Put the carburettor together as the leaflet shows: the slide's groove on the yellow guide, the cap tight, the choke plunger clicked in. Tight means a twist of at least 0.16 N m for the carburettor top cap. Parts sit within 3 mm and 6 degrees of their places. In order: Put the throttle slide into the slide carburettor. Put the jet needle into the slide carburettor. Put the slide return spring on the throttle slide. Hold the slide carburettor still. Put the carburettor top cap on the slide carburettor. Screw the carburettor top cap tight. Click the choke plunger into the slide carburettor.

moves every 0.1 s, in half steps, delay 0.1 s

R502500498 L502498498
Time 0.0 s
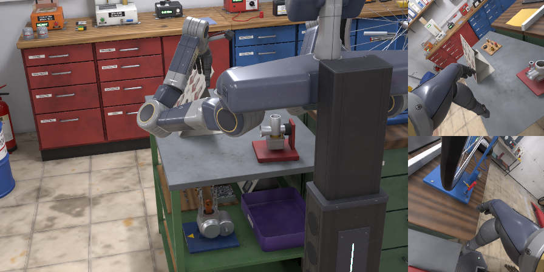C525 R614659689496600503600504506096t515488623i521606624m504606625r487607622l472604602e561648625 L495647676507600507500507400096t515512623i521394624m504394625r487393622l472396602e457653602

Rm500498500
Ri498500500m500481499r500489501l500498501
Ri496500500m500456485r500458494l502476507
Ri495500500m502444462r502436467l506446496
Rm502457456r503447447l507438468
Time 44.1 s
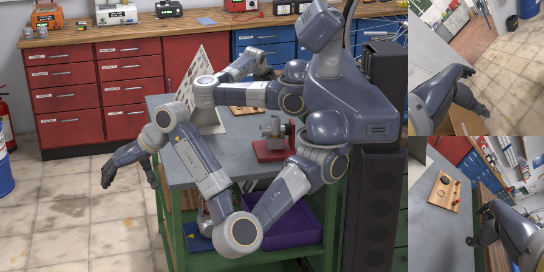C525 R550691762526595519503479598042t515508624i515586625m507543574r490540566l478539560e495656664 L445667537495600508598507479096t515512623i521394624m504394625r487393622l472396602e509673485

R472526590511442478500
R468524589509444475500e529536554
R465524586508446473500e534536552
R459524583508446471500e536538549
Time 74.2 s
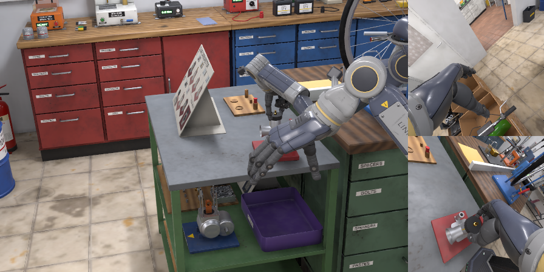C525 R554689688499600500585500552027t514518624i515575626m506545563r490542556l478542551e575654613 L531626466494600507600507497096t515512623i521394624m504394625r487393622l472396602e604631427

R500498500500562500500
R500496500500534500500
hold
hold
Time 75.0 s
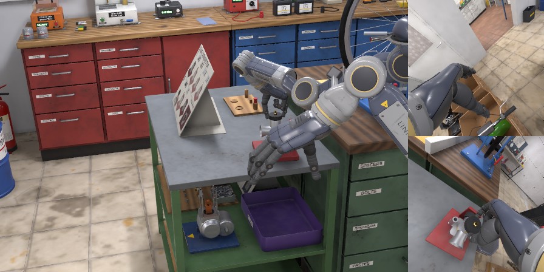C525 R554689688500600500599500517028t514517624i515576626m506545563r490542556l478542551e573646620 L531626467494600507600507497096t515512623i521394624m504394625r487393622l472396602e604631427

R500498500500474500500t500497500i500503500
R502500500500446500500t500496500i500503500
R502500500498418500500t500495500i500504500m500499502r500499502l500499501
R502498498500406500500t501497500m500499506r500499504l501498503
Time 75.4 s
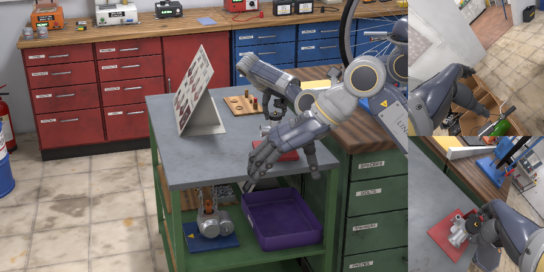C525 R554689688500600499584500554034t514513625i515579626m506545563r490542556l478542551e576657612 L531626467494600507600506497096t515512623i521394624m504394625r487393622l472396602e604631427

R500498498500402500500t501499500i500502500m500500507l501498506
R502498498500402500500m500500506r500499507l500499504
R502498500500404500500m500500506r500499505l500500502
R502498500500404500500r500499504l500500502
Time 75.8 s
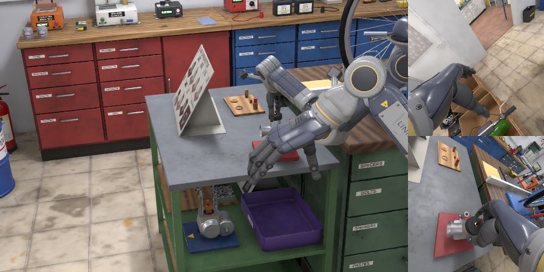C525 R554689688500600500525500597036t515512624i515581626m506544571r490540564l478540556e588670604 L531626467494600507600507497096t515512623i521394624m504394625r487393622l472396602e604631427

R502498500500404500500r500500502
R504500499500404502500m500500501
R504500499500402502500m500500501r500500501l500500502
R502500500500402502500
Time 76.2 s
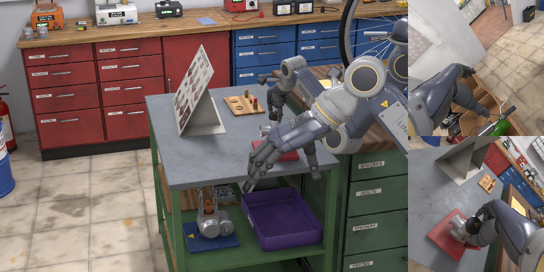C525 R554689688501600500453500588035t515512625i515581626m506544574r490540565l478540558e596675605 L531626467494600507600507497096t515512623i521394624m504394625r487393622l472396602e604631427

R502500500500404502500
R502500500500404500500l501499501
R502498498498402500500
R502498498498402502500
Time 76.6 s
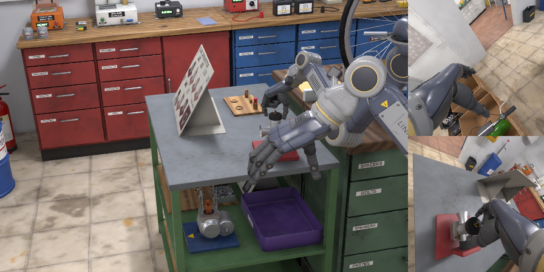C525 R554689688501600501406501534035t515512625i515581626m506544574r490540566l479539560e597672617 L531626467494600507600507497096t515512623i521394624m504394625r487393622l472396602e604631427

R502498500498402502500
R504498501498402500500
R504498499498404500500
R505498497500404502500
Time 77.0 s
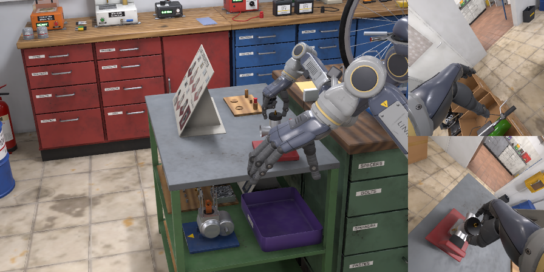C525 R554689688501600500408501461035t515512625i515581626m506544574r490540566l479539560e597660633 L531626467494600507600507497096t515512623i521394624m504394625r487393622l472396602e604631427

R502496498500406502500
R504496499500422500500
R504498499500444500500
R503498497500470500500
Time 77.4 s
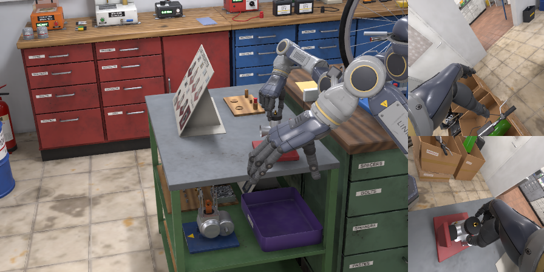C525 R554689688500600500446500416035t515512625i515581626m506544574r490540566l479539560e597645645 L531626467494600507600507497096t515512623i521394624m504394625r487393622l472396602e604631427

hold
hold
hold
hold
R502498498500504500500t500504500i500496500
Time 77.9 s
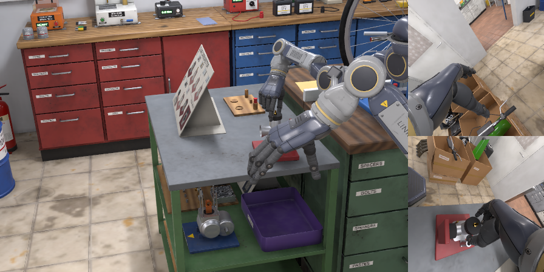C525 R554689688500600500449500414035t515512625i515581626m506544574r490540566l479539560e597643646 L531626467494600507600507497096t515512623i521394624m504394625r487393622l472396602e604631427

R502498498500510500500t500512500i500488500
R502498498500520502500t500501500i500497500
R502498498500532502500t501505499i501496499m500500499r500501499l500500499
R500500498500560500500t501510498i501492498m500500497r500500497l500500497e497558456
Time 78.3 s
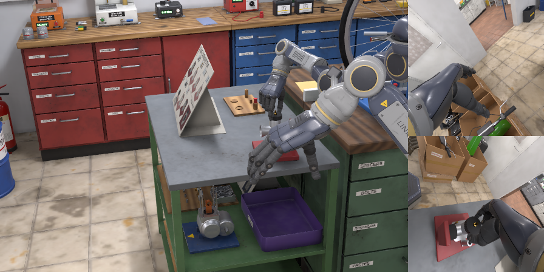C525 R554689688499600500436499423030t514515625i515576626m506544574r490540566l479539560e597649643 L531626467494600507600507497096t515512623i521394624m504394625r487393622l472396602e604631427

R500500498500588498500t502515497i501487497l501500497
R502498498500600500500t502515498i501489498m500500497r500500497
R502498498500604500500t503516498i501487498m500500497r500500497l501501497
R501498496500606500500m500500497
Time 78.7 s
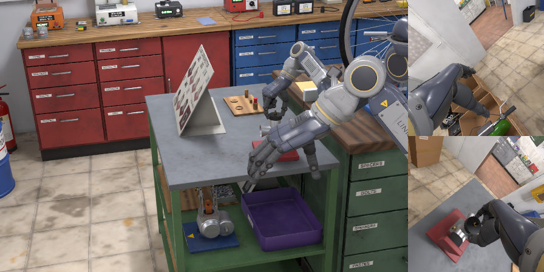C525 R554689688500600500401500484027t514517624i515574625m506544570r491540562l479539556e597664628 L531626467494600507600507497096t515512623i521394624m504394625r487393622l472396602e604631427

R501498496500608500500m500500497r500500497
R500498498500608500500m500500497r500500497l500500498
R500498498500606498500
R500500498500606498500m500500497r499501497l500500498
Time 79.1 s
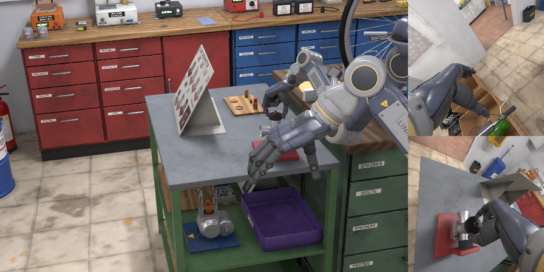C525 R554689688500600499421501561027t514518624i515575625m506544567r491540559l479540553e597674612 L531626467494600507600507497096t515512623i521394624m504394625r487393622l472396602e604631427

R498500498502606498500
R498498498502606498500m500500497l500501498
R498498498502606500500
R498498500500606498500
